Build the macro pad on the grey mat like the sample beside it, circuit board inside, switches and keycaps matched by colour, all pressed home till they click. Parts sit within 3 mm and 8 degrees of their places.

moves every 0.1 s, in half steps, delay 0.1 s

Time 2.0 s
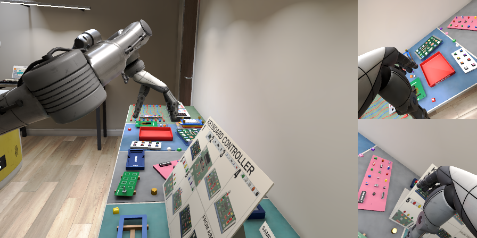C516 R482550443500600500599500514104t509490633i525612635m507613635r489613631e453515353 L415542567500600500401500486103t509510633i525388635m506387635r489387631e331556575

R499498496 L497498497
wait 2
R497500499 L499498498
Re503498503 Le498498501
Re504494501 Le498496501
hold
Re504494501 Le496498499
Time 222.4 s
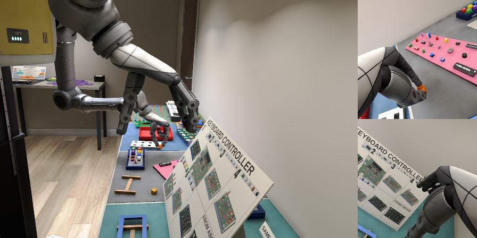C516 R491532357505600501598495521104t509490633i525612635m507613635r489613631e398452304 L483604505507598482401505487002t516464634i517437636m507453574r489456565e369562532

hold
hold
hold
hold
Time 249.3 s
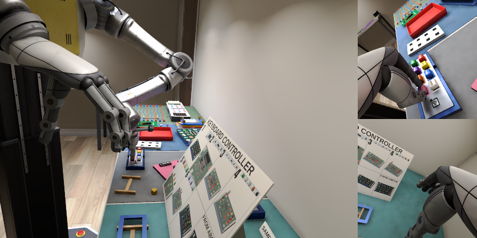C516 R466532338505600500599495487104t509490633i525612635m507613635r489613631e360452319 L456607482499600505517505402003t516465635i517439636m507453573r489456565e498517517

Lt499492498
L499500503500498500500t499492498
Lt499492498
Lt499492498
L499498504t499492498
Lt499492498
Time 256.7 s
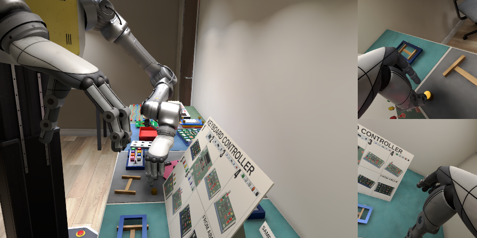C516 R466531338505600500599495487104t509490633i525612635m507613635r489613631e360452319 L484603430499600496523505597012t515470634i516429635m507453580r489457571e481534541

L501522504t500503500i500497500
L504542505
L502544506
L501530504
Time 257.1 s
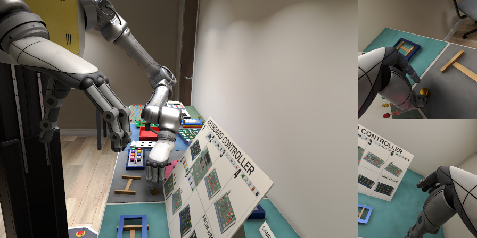C516 R466531338505600500599495487104t509490633i525612635m507613635r489613631e360452319 L485608430499600496523505597016t515472634i516427635m507453580r489457571e480535540

L499516504
hold
hold
hold
Lt501496500i500503500
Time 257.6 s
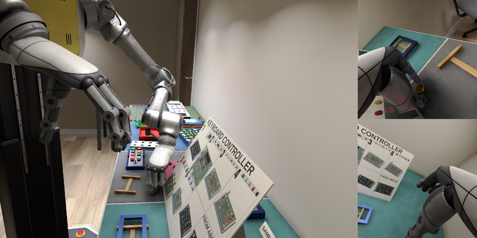C516 R466531338505600500599495487104t509490633i525612635m507613635r489613631e360452319 L485611431499600495523505597016t515473634i516426635m507453580r489456571e479536539

Lt501495500i500506500
Lt501495500i500504500
Lt501496500i500505500
Lt500497500i500505500
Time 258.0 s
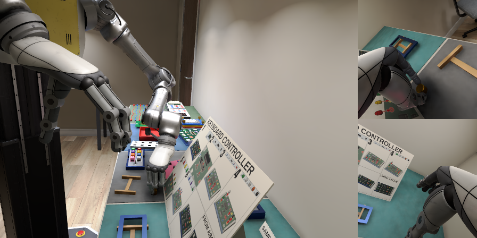C516 R466531338505600500599495487104t509490633i525612635m507613635r489613631e360452319 L485611431499600496523505597008t516467634i517432636m507453580r489456571e479536539

Lt500497500
Lt500499500i500502500
Lt500495498i501506498m500500498r500500498
L499498503t500495498m500500496r500500497
L499494503t500493498i501507498r500500497
L498488501t501493499m500500497r500500497
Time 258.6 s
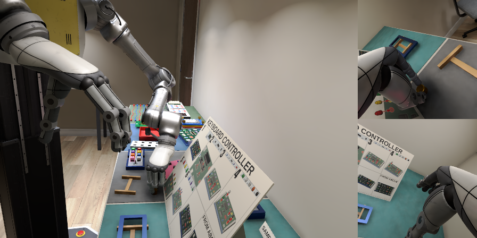C516 R466531338505600500599495487104t509490633i525612635m507613635r489613631e360452319 L485611431499600496523505597006t516466634i517435635m507453578r489456570e479536539

L498482501t501493499m500500497r500500497
L498474501m500500497r500500497
L501466502
L495458510500506500500m500500498r500499498
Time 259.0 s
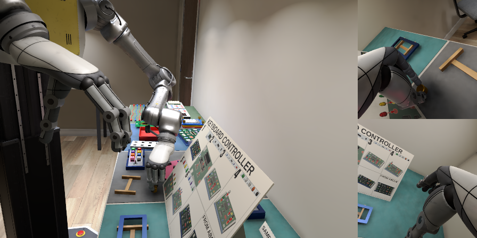C516 R466531338505600500599495487104t509490633i525612635m507613635r489613631e360452319 L485607431499600495522505597006t516466634i517434636m507452574r489456565e480534541

L486450526500518500500
L474450547500536500500
L462458568501552502500
L456470581501564502500
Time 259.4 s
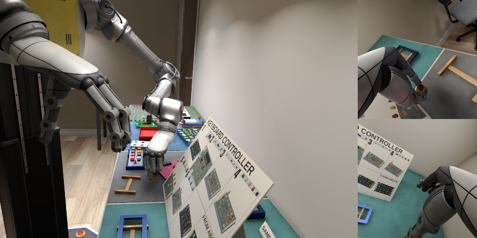C516 R466531338505600500599495487104t509490633i525612635m507613635r489613631e360452319 L482599435499600496535504594006t516466634i517434636m507452572r489455564e485527545

L450482589501570502500
L449492591503574501500
L447496592503574501500
L449500591503572501500
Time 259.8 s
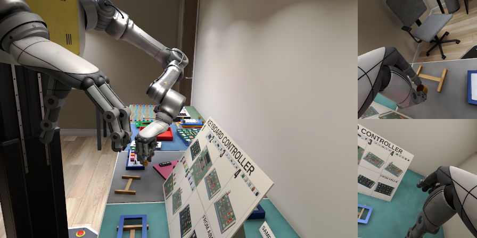C516 R466531338505600500599495487104t509490633i525612635m507613635r489613631e360452319 L472595455498600497578504563006t516466634i517434636m507452572r489455564e494510550

L450504589501570504500
L457510574501560504500
L468516555503544501500
L479516532503526501500
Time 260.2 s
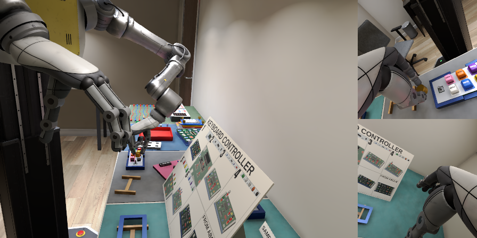C516 R466531338505600500599495487104t509490633i525612635m507613635r489613631e360452319 L463596470496600498596504526006t516466634i517434636m507452572r489455564e495507551

L490510514
hold
hold
hold
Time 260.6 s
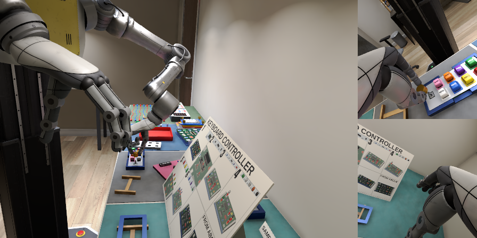C516 R466531338505600500599495487104t509490633i525612635m507613635r489613631e360452319 L461598474495600499599505515006t516466634i517434636m507452572r489455564e495508551

L497516503
L495530504498500501500
L495534504
L499524503
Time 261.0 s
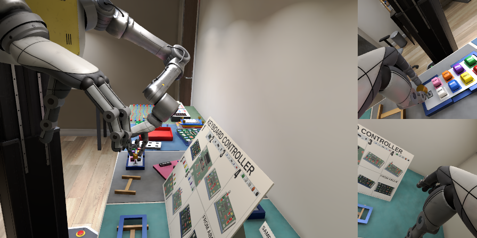C516 R466531338505600500599495487104t509490633i525612635m507613635r489613631e360452319 L460602474495600499599505515006t516466634i517434636m507452572r489455564e494510550

L499512503
hold
hold
Lt501495499i501504499
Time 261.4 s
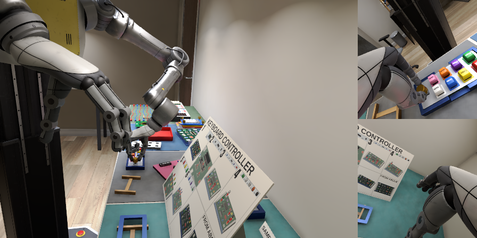C516 R466531338505600500599495487104t509490633i525612635m507613635r489613631e360452319 L460605474495600499599505515006t516466634i517435635m507452572r489455564e494512550

Lt500498500i500501500
Lt500501500i500499500
hold
Lt500501500i500499500
Lt500501500
hold
L498496501
L498492501
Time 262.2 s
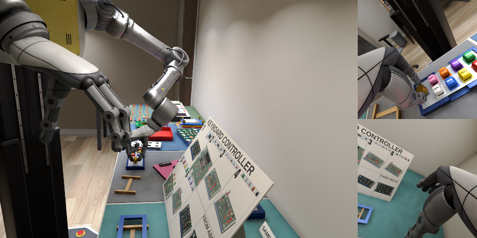C516 R466531338505600500599495487104t509490633i525612635m507613635r489613631e360452319 L460605474495600499599505515009t515468635i517433636m507452572r489455564e494512550

L500486500t500499500
L501482502
L499486503i499499500m500500502r500501503
Lm500501506r500501505
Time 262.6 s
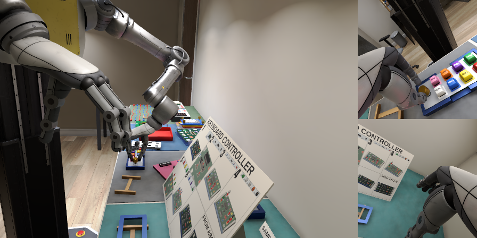C516 R466531338505600500599495487104t509490633i525612635m507613635r489613631e360452319 L461602474495600499599505515008t516468635i517433636m507452572r489455564e494510551

Lr500501505
Lm499500505r500500504
Lt500497500i500503500r500500503
L500496500501500497500t501494500i501507500
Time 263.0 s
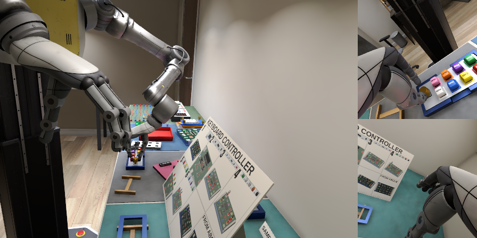C516 R466531338505600500599495487104t509490633i525612635m507613635r489613631e360452319 L460602474495600499599505515008t516467635i516432636m507453579r489457570e494510551

L502496499502500493500t501494500m500500501
Lt501495500i501505500
Lt501495498i501506498r500500499
Lt500499500i500501500r499500500
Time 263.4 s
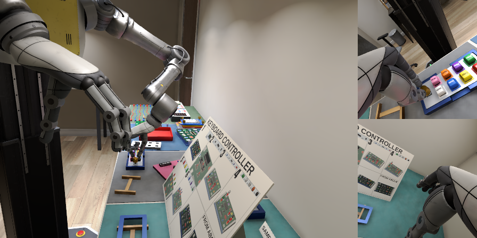C516 R466531338505600500599495487104t509490633i525612635m507613635r489613631e360452319 L461602474498600500599502515000t517461635i517439636m506453580r489457571e494510550

Lt500500501r500500501
L498500501t500501501r500500501
L498502501
L498510501
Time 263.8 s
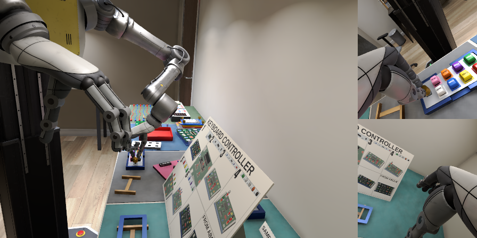C516 R466531338505600500599495487104t509490633i525612635m507613635r489613631e360452319 L461602474498600500599502515000t517460635i517439636m507453580r489457572e494510550

L499518503
L499520503
L499522503
hold
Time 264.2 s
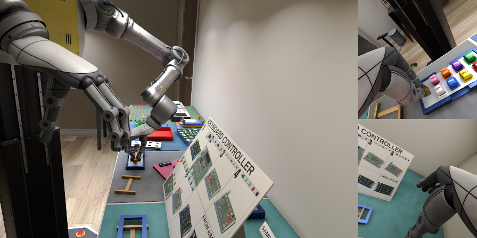C516 R466531338505600500599495487104t509490633i525612635m507613635r489613631e360452319 L461604474498600499599502515000t517460635i518441636m507453580r489457572e494511550

L501520504t500499500i500499500
hold
Li499498500
L501518504t500501499i499497500
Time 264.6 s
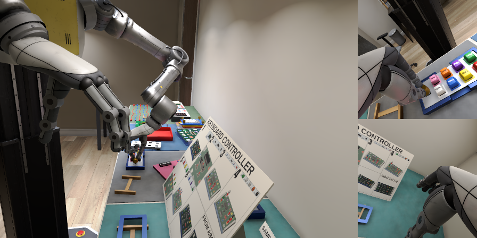C516 R466532338505600500599495487104t509490633i525612635m507613635r489613631e361452319 L461604474498600499599502515000t517460635i518440635m507453580r489457572e494511550

L499506504t499505499i499493500
L499492503t498510499i498488500
L499480503t498512500i498485500
L499470498t499507500i499490500
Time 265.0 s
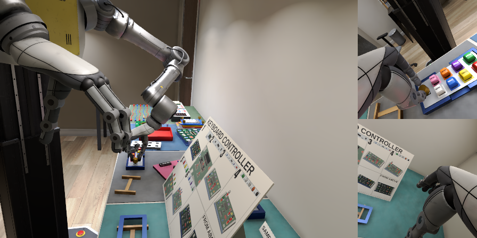C516 R466532338505600500599495487104t509490633i525612635m507613635r489613631e360452319 L461602474498600500599502515011t515469633i516429635m507453580r489457572e494510550

L502470474t500501501i500499501
L504476450i500503501
L505486458
L502494482
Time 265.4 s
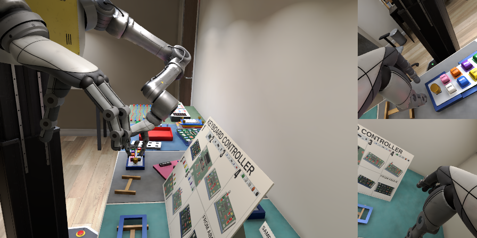C516 R466531339505600499599495487104t509490633i525612635m507613635r489613631e360452319 L462598467498600499599502515013t515470634i516428636m507453580r489457572e496510547

hold
hold
hold
hold
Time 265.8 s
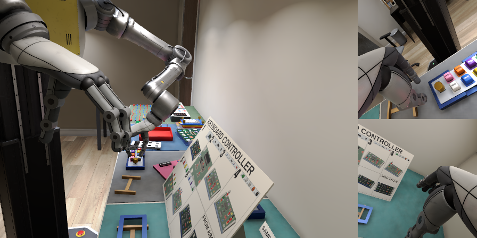C516 R466531338505600500599495487104t509490633i525612635m507613635r489613631e360452319 L462597467498600500599502515012t515470634i516429636m507453580r489457572e497510545

Lt500501500i500499500m500500501
Lt498509501i500488502m499499512
Lt496524502i503475502m499489534
Lt495534500i506467500m499459549
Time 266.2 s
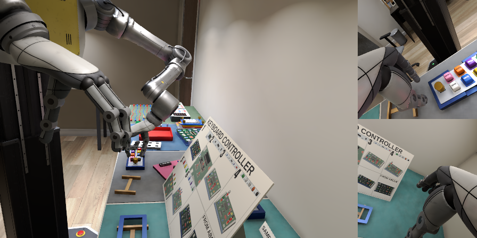C516 R466531338505600500599495487104t509490633i525612635m507613635r489613631e360452319 L462597466498600500599502515022t514475635i516420637m506454589r489457572e497510545

Lt495530497i508473497m500444539
Lm501454516
Lm501472502
Li501499500m501487500
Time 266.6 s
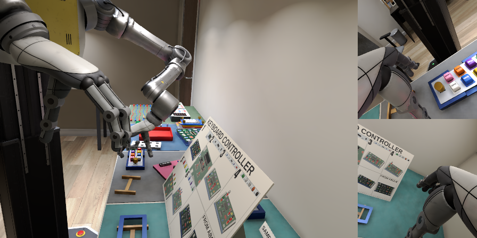C516 R466531338505600500599495487104t509490633i525612635m507613635r489613631e360452319 L462597467498600500599502515100t509509633i525388635m506397635r489457572e497510545

hold
Le514484485
Le531458468
Le542440456
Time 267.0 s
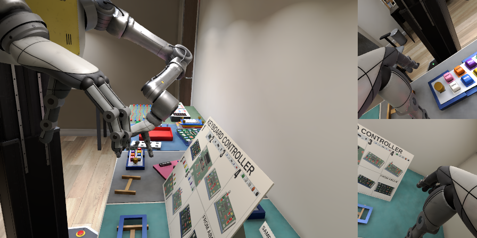C516 R466531338505600500599495487104t509490633i525612635m507613635r489613631e360452319 L462597467498600500599502515103t509510633i525388635m507387635r489457572e497509544

Le540436450
L498498501e536438445
Le533440440
Le529440437
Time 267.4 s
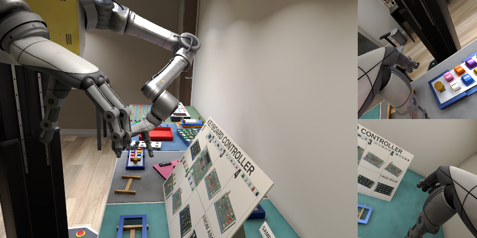C516 R466531338505600500599495487104t509490633i525612635m507613635r489613631e360452319 L462597466498600500599502515103t509510633i525388635m507387635r489457572e505496535

Lt500497501i500501501m500501500e526440432
L502496487500488500500t501494501i500505501m500504500
L506492468500468500500t501494501i500508501m500508500
L508492449500446500500t501496500i500507500m500505500
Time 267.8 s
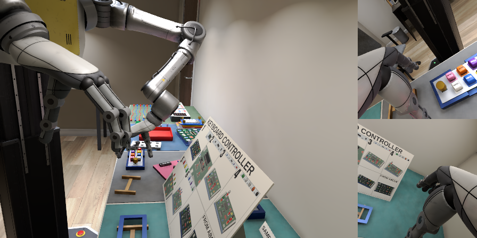C516 R466532338505600500599495487104t509490633i525612635m507613635r489613631e360452319 L462597464498600500598502521097t509506634i525394637m507390635r489457572e510485524

L509496434500430500500t501497500m500505500
L510498423500422500500t501497500m500504500e485546530
L507498420498420501500t501497500i501498499e464592563
L507498422497420499500t500499500i500498499m500501500r500500499e440632577
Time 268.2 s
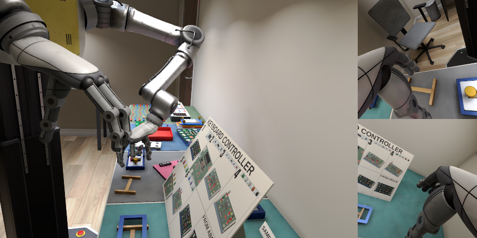C516 R466531338505600500599495487104t509490633i525612635m507613635r489613631e360452319 L465596450498600501576501565087t510501634i525398636m507397635r489457572e509489527

L510500423497418497500t500495501i500502500m500503500r500500498
L513500422497418497500t500499500i500501500m500501500r500500499
L515498421497416497500t500499500m500501500
L515498421497416497500t499504499i500499500m500499500r500500501
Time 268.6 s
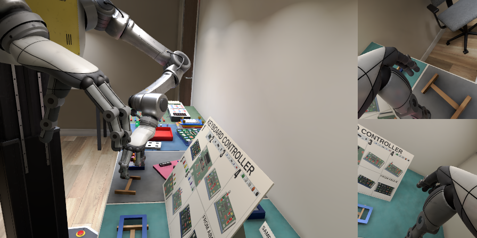C516 R466531339505600500599495487104t509490633i525612635m507613635r489613631e360452319 L467596433498600500530501595083t511498634i525399636m507399635r489457570e495516538

L515500421497416497500t500502500
L513500422499418496500t500501500i500500499
L513498422499418496500t500499500i500501500
L513498422499418496500e400582399
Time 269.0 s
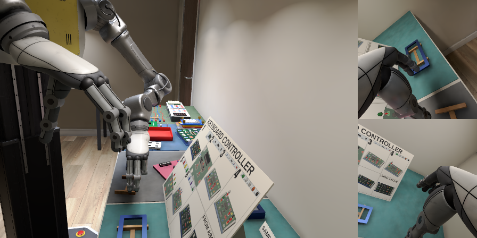C516 R466531338505600500599495487104t509490633i525612635m507613635r489613631e360452319 L469596417499600499473501596085t510500634i525398635m507398635r489457571e475542532

L513500422499416496500e405564382
L513500422501416496500e420540371
L512498422501418496500e430520363
L514496423501418496500e432504356
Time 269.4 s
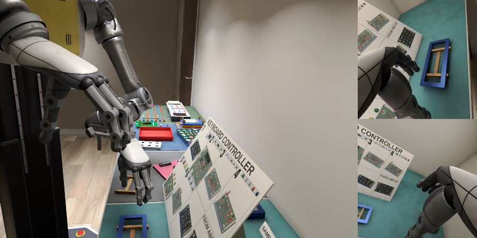C516 R466531338505600500599495487104t509490633i525612635m507613635r489613631e360452319 L472597400500600499425501566084t510499634i525399636m507398635r489457571e457555509

L512498424501418497500e439486352
L510502425501420497500e468460350
L511506427501422497500e492436353
L512510441499434498500e497432374
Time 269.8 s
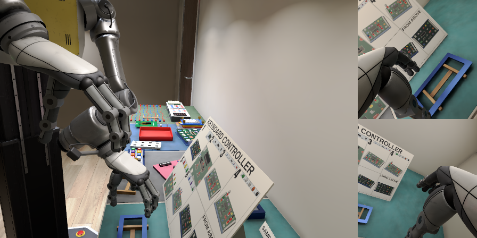C516 R466531338505600500599495487104t509490633i525612635m507613635r489613631e360452319 L475598381501600500400501509085t510499634i525399636m507398635r489457571e446549473

L507514459499454498500e493442405
L504512482499474498500e493462443
Le497484473
hold
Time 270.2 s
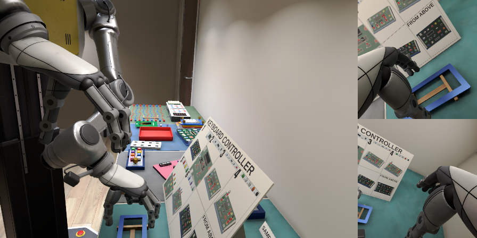C516 R466532338505600500599495487104t509490633i525612635m507613635r489613631e361452319 L476600375502600501401502486085t510499634i525399636m507398635r489457571e445541461

L499496504500500500500
L501498502
hold
hold
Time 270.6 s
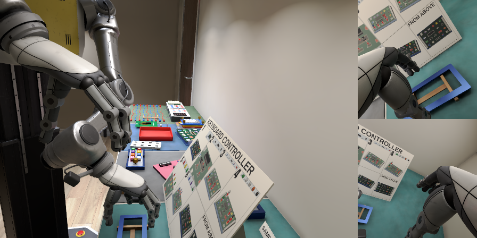C516 R466531338505600500599495487104t509490633i525612635m507613635r489613631e361452319 L476600375502600501401502486085t510499634i525399636m507398635r489457571e445541460

L499512503e504494494
L501530504e507488489
L503542503e508484485
L503542501498498501500e507484483
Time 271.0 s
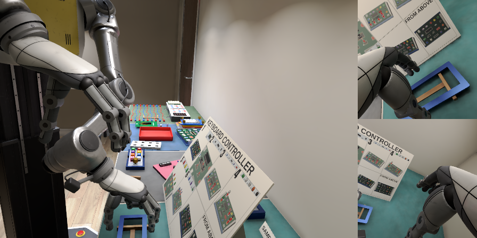C516 R466531338505600500599495487104t509490633i525612635m507613635r489613631e360452319 L476604375502600501401502486085t510499634i525399636m507398635r489457571e445540459

L503532501e505486484
L501522502e502490487
L499512503e499492490
hold
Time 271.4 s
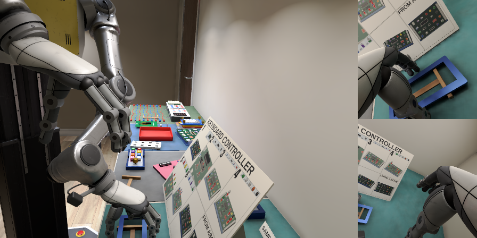C516 R466532338505600500599495487104t509490633i525612635m507613635r489613631e360452319 L477611375502600500401502485085t510499634i525399636m507398635r489457571e447538457

L499498504
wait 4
L499496504
hold
L499498504
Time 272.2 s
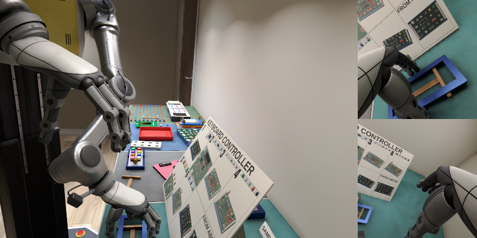C516 R466531338505600500599495487104t509490633i525612635m507613635r489613631e360452319 L477611375502600500401502485085t510499634i525399636m507398635r489457571e447538457

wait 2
Lt500499500i500501500m500502500
Lt501496500i500505500m500505500
Lt501493500i500508500
Lt501497500i500504500m500505500
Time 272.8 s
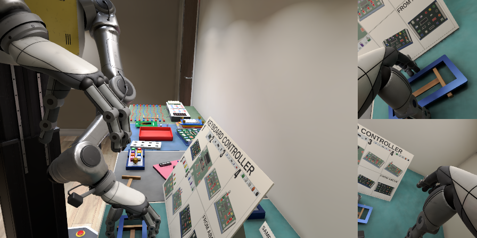C516 R466531338505600500599495487104t509490633i525612635m507613635r489613631e360452319 L477612375502600500401502485078t511497634i525402636m507402635r489457571e447538457

Lt501497500i500504500m500505500
Lt501497500
Lt500501500i500499500m501500500
Lt500496500i500501500m500502500r500500499
Lt500493500i500502500m500503500r500500497
Lt500493500
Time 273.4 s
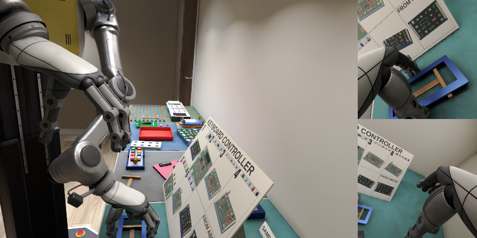C516 R466531338505600500599495487104t509490633i525612635m507613635r489613631e360452319 L477612375502600500401502485071t511494634i525406636m507406635r489457571e447538457

Lt500493500i500504500m500504499r500500497
L499494503t500493500m500505499r500500497
L499488503t500493500r500500497e511490494
L499482504t500493500r500499497e520488495
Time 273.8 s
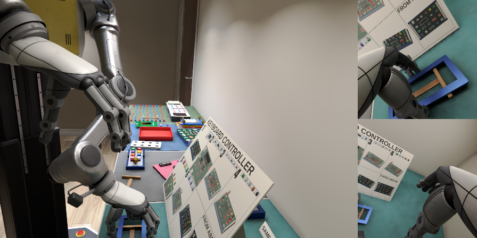C516 R466532338505600500599495487104t509490633i525612635m507613635r489613631e360452319 L477611375502600500401502485070t511493634i526406636m507406635r489457566e448538457

L501476504e523488499
L499466504t500493500r500499498e527486497
L499458509e539482504
L494450525t500493500r500499498e557482519
